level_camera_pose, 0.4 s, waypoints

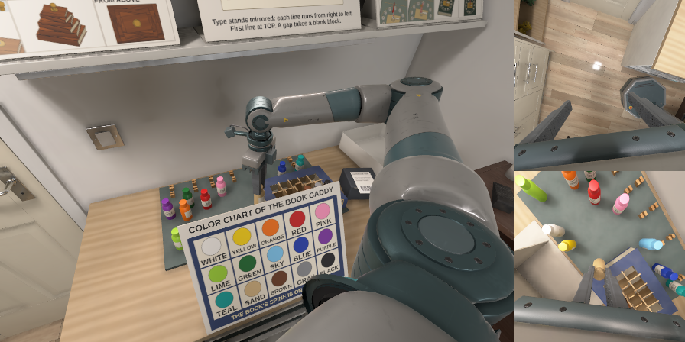R 8 534 513, 0 100 0, 42 0 91, 23. L -655 363 -200, 0 100 0, 71 0 71, 128. Base. Head -45 42. Camera 695, 0 67 74, 100 0 0
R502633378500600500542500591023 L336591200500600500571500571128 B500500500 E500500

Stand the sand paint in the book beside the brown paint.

R532630384500600500542500591000
